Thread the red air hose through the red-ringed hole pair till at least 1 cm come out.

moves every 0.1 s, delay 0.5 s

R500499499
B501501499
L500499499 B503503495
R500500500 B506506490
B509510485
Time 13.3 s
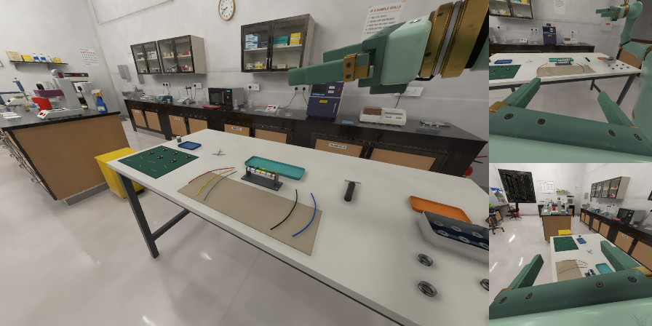C527 R528495326431513571567474570110e616540291 L402542265574514566564517425110e383590187

B511513480
B514515475
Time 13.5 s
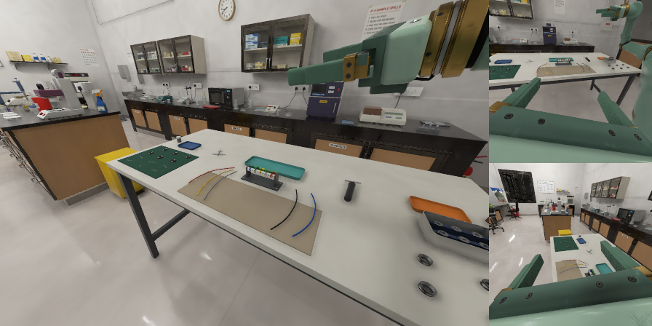C527 R528495326431513571567474570110e615540292 L402542265574514566564517425110e383590187

B517518470
B519520467
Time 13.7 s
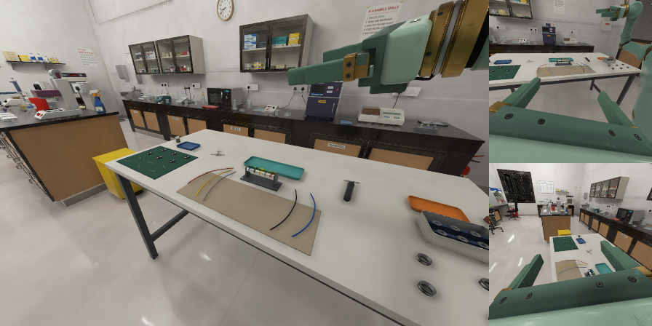C527 R528495326431513571567474570110e615540292 L402542265574514566564517425110e383590186

B521522464
B524524461
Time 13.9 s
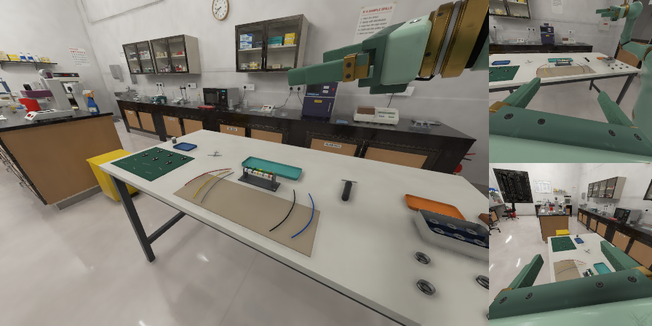C527 R528495326431513571567474570110e615540292 L402542265574514566564517425110e384590185

B525526458
B526527456
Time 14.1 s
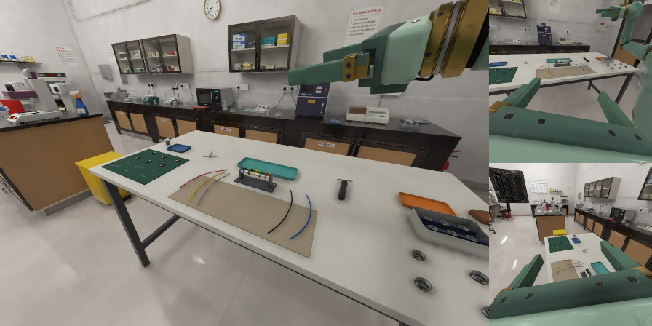C527 R528495326431513571567474570110e615540292 L402542265574514566564517425110e384590185

B526527456
B528528454
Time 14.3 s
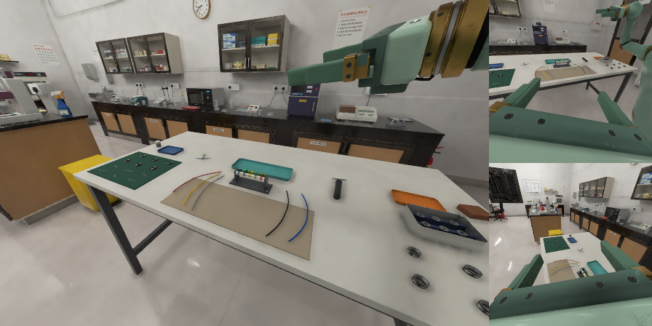C527 R528495326431513571567474570110e616540292 L402542265574514566564517425110e384590184

B527528454
B527528454
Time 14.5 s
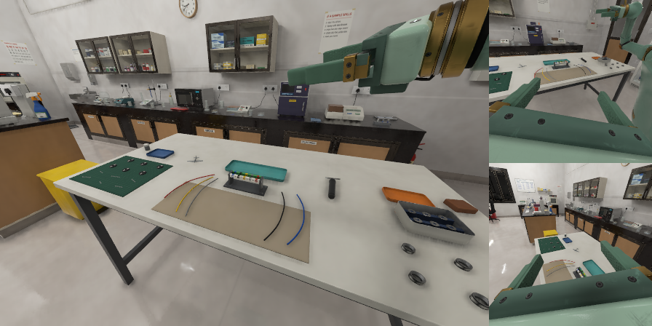C527 R528495326431513571567474570110e615540292 L402542265574514566564517425110e385590184

B527527456
B526526457
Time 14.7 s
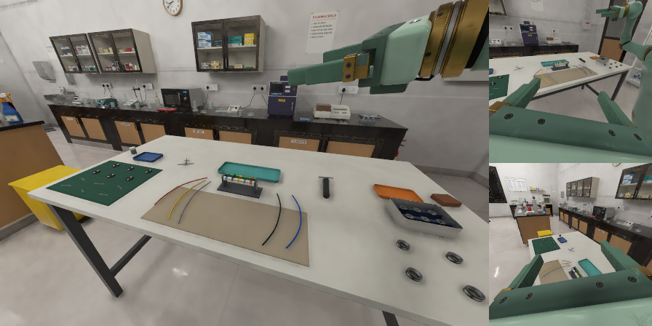C527 R528495326431513571567474570110e615540293 L402542265574514566564517425110e385590184

B524525460
B522523462
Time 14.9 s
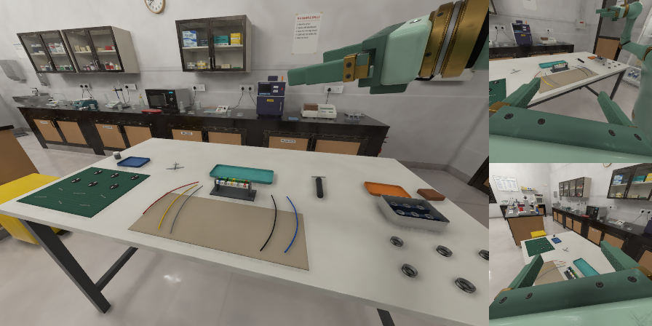C527 R528495326431513571567474570110e616540292 L402542265574514566564517425110e385590183

B520521465
B518519469
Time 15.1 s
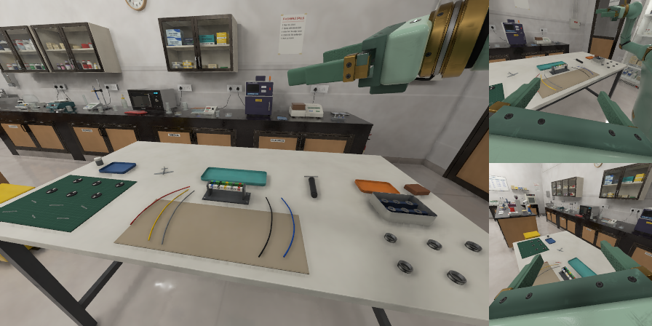C527 R528495326431513571567474570110e616540292 L402542265574514566564517425110e385590184

B516517473
B514515477
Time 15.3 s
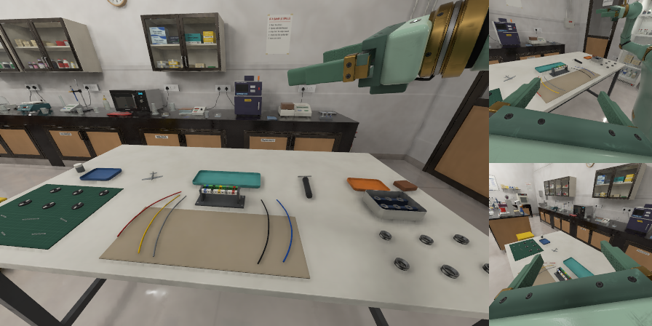C528 R528495326431513571567474570110e616540292 L402542265574514566564517425110e385590184

B511512481
B508508486
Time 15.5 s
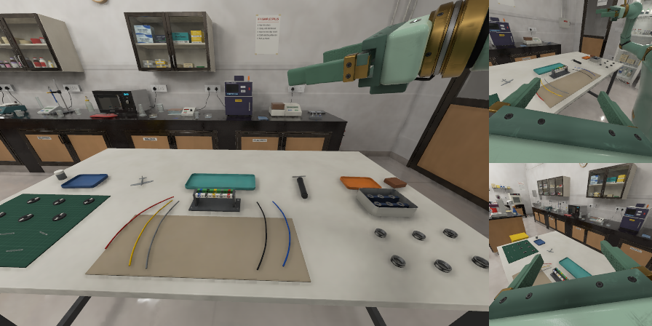C527 R528495326431513571567474570110e616540292 L402542265574514566564517425110e384590184

B505505492
hold
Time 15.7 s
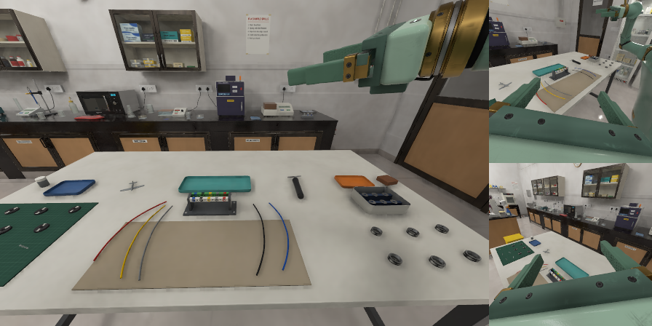C527 R528495326431513571567474570110e616540292 L402542265574514566564517425110e384590185

hold
hold
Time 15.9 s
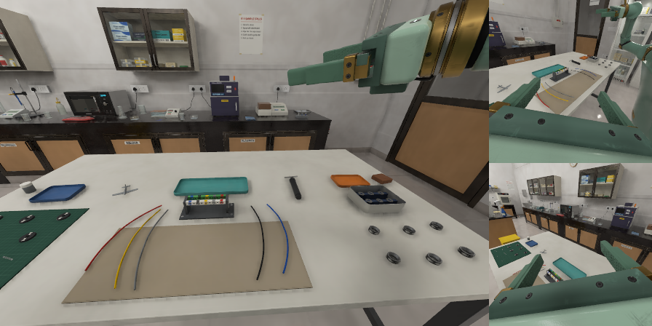C527 R528495326431513571567474570110e616540292 L402542265574514566564517425110e384590185

hold
hold
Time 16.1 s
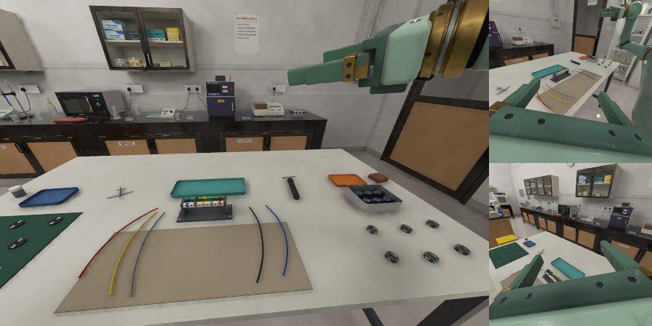C527 R528495326431513571567474570110e616540291 L402542265574514566564517425110e383590186

hold
hold
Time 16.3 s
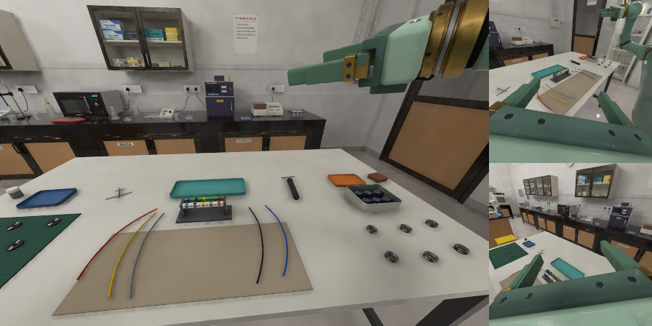C527 R528495326431513571567474570110e616540291 L402542265574514566564517425110e383590187

R502507500497502499500 L502503509497499502486
R504516500493504498500 L504508520494498504471
R505526501490506497500 L507512531490497507500
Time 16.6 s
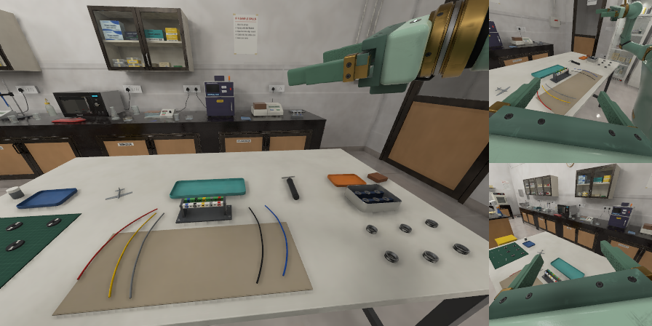C527 R528495326431513571567474570110e616540291 L402542265574514566564517425110e383590187

R506533501487508496500 L508515539488495509486
R507535501485510495500 L508517543487495509500
R506535500485509495500 L509517542487495509486
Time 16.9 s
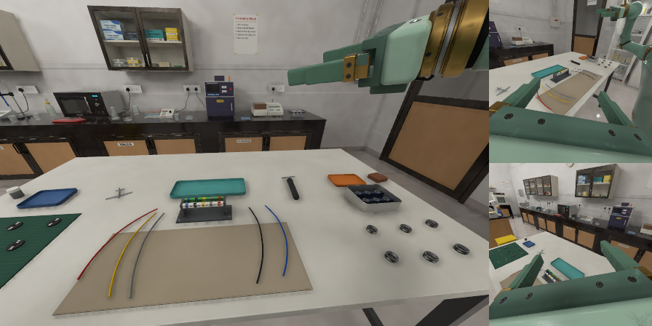C527 R528495326431513571567474570110e616540291 L402542265574514566564517425110e383590187

R505531501487508495500 L507516537488495509500e482456517
R505525502488507496500 L505514531490495508500e489472524
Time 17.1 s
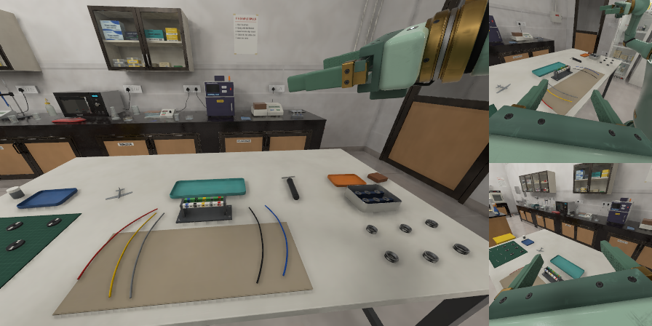C527 R529499326433518572569477569110e616540291 L403544269572520566564515425081e381587188

R504524501489507496500 L504514531490495507485e496492537
R504529501487508496500 L506516536489495508500e501503551
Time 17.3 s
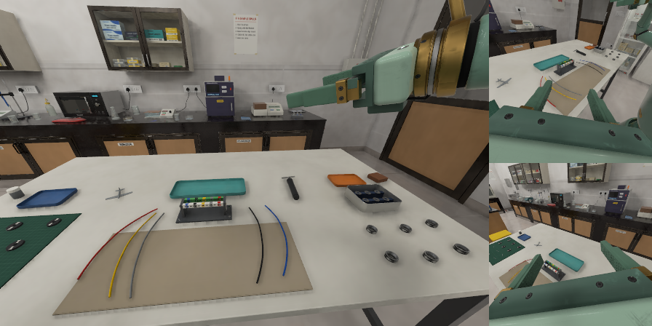C527 R530506327438526574572482567110e617539290 L405547278569531566566512426067e376580190

R505533501486508495500 L508517540488495509486e506502559
R505535500485509495500 L509519541487494510500
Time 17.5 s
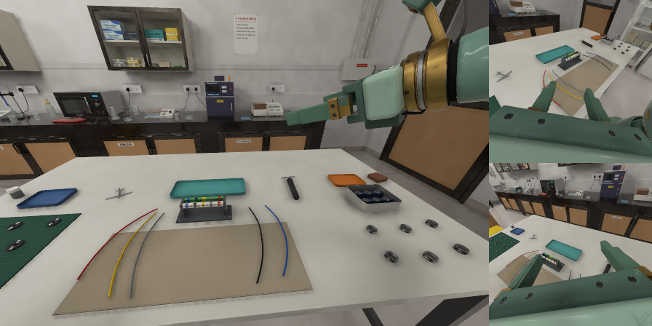C527 R531514327445537575576486563110e617539289 L407551288564542564567509427053e371570193

R505535498485509495500 L509520540487494510500
R505536497486509495500 L508521538487494510500
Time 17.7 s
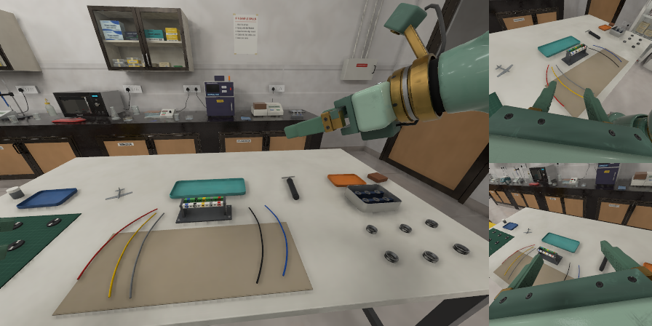C527 R532520327450545574579490560110e617538290 L408555295559551562569507428053e368563198

R506537496485509495500 L509523538486494510500
R506538494485509495500 L509525537486495510500
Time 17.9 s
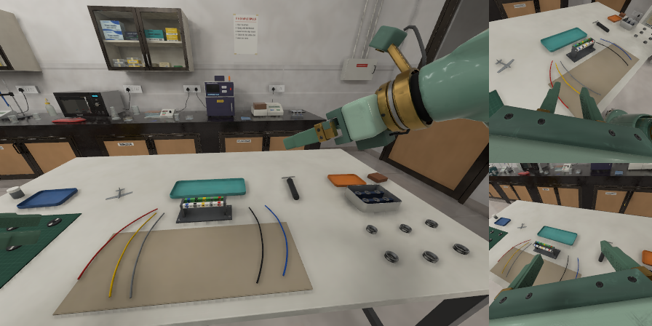C527 R533526328456554572583493556110e616538291 L409559302554560559571505430038e369564209

R505536494485509496500 L508525533487495510500
R505535495485509496500 L507524526489495509500
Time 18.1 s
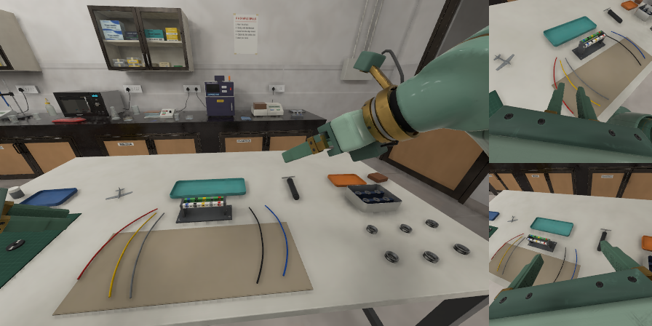C527 R534534328463563568586496550110e615538292 L411563312547570554574503432024e371563222

R505533497486508495500 L506522519492496508500
R503525497489507496500 L504518511494497506500
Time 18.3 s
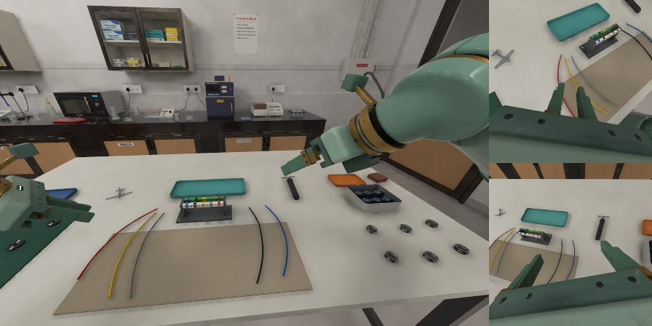C527 R535543327470572563589498545110e614538293 L413568320540578548576501435024e374561233

R502516497493505498500 L502513506496498504500
R501507498497502499500 L501505502
